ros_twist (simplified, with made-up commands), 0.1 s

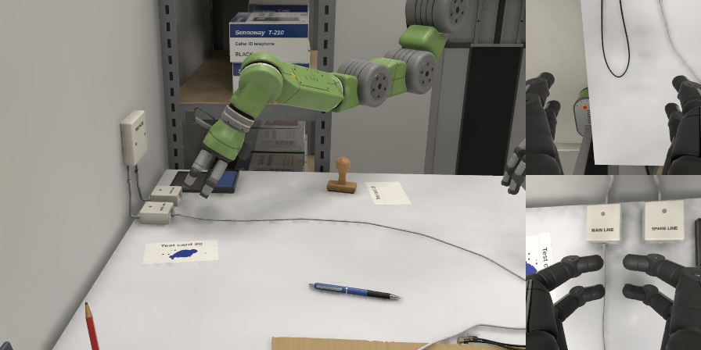R 529 -721 54, 13 -51 -85, -99 -5 -12, 18, tips 18 -17 130, 18 17 130, -18 17 130, -18 -17 130. L 627 -88 120, 0 0 -100, 0 -100 0, 126, tips 18 74 147, 18 -74 147, -18 -74 147, -18 74 147. Camera 1592 -513 494, -93 -7 -36, -7 100 0

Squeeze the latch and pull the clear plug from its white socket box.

right_twist: {linear: {x: 0.064, y: -0.068, z: -0.091}, angular: {x: 0.23, y: -0.10, z: 0.06}}
right_gripper: {position: 0.018}
right_thumb: {thumb_x: 0.000, thumb_y: 0.000, thumb_z: 0.000}
right_index: {index_x: 0.000, index_y: 0.000, index_z: 0.000}
right_middle: {middle_x: 0.000, middle_y: 0.000, middle_z: 0.000}
right_ring: {ring_x: 0.000, ring_y: 0.000, ring_z: 0.000}
left_twist: {linear: {x: 0.000, y: 0.000, z: 0.000}, angular: {x: 0.00, y: 0.00, z: 0.00}}
left_gripper: {position: 0.126}
left_thumb: {thumb_x: 0.000, thumb_y: 0.000, thumb_z: 0.000}
left_index: {index_x: 0.000, index_y: 0.000, index_z: 0.000}
left_middle: {middle_x: 0.000, middle_y: 0.000, middle_z: 0.000}
left_ring: {ring_x: 0.000, ring_y: 0.000, ring_z: 0.000}
